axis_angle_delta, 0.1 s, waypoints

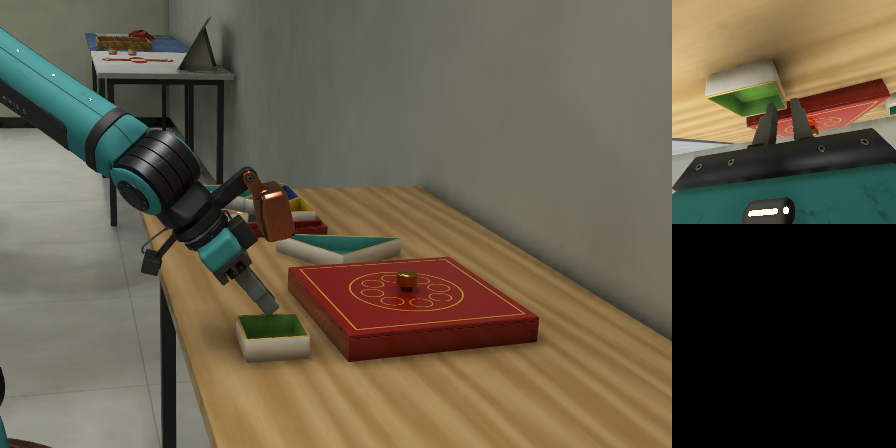R 284 -429 51, 49 -39 -78, 62 78 0, 20. Camera -533 -1137 458, 78 57 -27, 60 -80 4

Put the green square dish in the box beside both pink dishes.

position: 0.0 0.0 -1.3; rotation: 0.38 0.17 0.91 0.6
